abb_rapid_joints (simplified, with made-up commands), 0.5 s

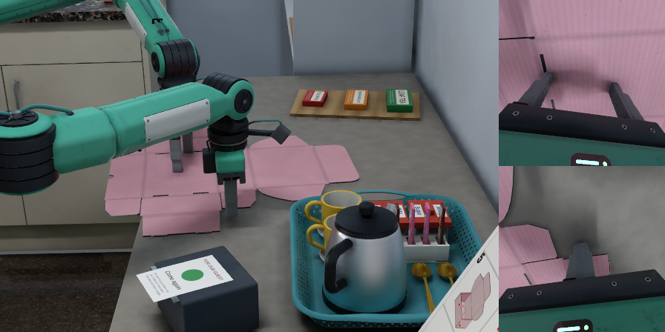R joints 86 26 -89 72 -93 88 -139, 713 -157 823, 0 0 -100, 9 -100 0, 0. L joints 102 26 -114 94 99 -71 57, 606 100 815, 1 0 -100, -14 -99 0, 88. Torso joints 508. Base. Camera 773 -1409 1460, -2 91 -41, 100 1 -3
T_ROB_R: MoveAbsJ [86.5,26.0,-89.3,71.8,-93.0,88.1,-139.3], v10, fine, tool0;
T_ROB_R: g_MoveTo 0.0;
T_ROB_L: MoveAbsJ [102.4,26.1,-113.7,94.5,99.4,-70.9,56.7], v10, fine, tool0;
T_ROB_L: g_MoveTo 88.0;
Set_torso [508.3];
Set_base [0.0,0.0,0.0];

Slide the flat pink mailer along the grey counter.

T_ROB_R: MoveAbsJ [85.2,29.2,-89.7,78.5,-94.1,87.0,-134.0], v60, fine, tool0;
T_ROB_R: g_MoveTo 0.1;
T_ROB_L: MoveAbsJ [102.1,26.1,-114.2,95.5,98.9,-70.7,58.1], v20, fine, tool0;
T_ROB_L: g_MoveTo 88.2;
Set_torso [507.3];
